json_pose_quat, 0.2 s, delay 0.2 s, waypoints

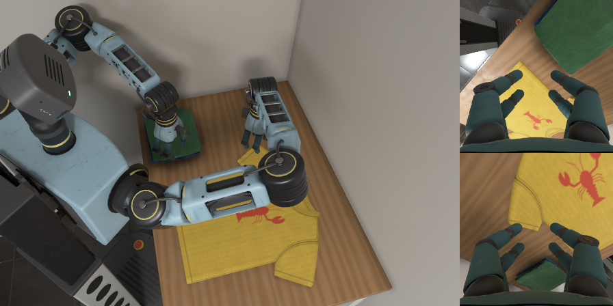R 480 -255 153, -1 0 -100, -99 -10 1, 42, tips 19 -29 131, 19 29 131, -19 29 131, -19 -29 131. L 311 -56 156, 0 1 -100, 99 10 0, 42, tips 19 29 131, 19 -29 131, -19 -29 131, -19 29 131. Base. Camera -121 -551 1033, 48 32 -82, 56 -83 1
{"right": {"position": [0.480, -0.255, 0.153], "rotation": [0.002, 0.743, -0.669, -0.003], "gripper": 0.042, "thumb": [0.019, -0.029, 0.131], "index": [0.019, 0.029, 0.131], "middle": [-0.019, 0.029, 0.131], "ring": [-0.019, -0.029, 0.131]}, "left": {"position": [0.311, -0.056, 0.156], "rotation": [0.002, -0.669, -0.743, -0.002], "gripper": 0.042, "thumb": [0.019, 0.029, 0.131], "index": [0.019, -0.029, 0.131], "middle": [-0.019, -0.029, 0.131], "ring": [-0.019, 0.029, 0.131]}, "base": [0.000, 0.000, 0.000]}

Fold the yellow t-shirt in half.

{"right": {"position": [0.505, -0.249, 0.131], "rotation": [0.000, 0.835, -0.550, 0.000]}, "left": {"position": [0.293, -0.072, 0.133], "rotation": [0.001, -0.548, -0.837, -0.002], "thumb": [0.019, 0.029, 0.130], "index": [0.019, -0.029, 0.132], "middle": [-0.019, -0.029, 0.132]}, "base": [0.000, 0.000, 0.001]}
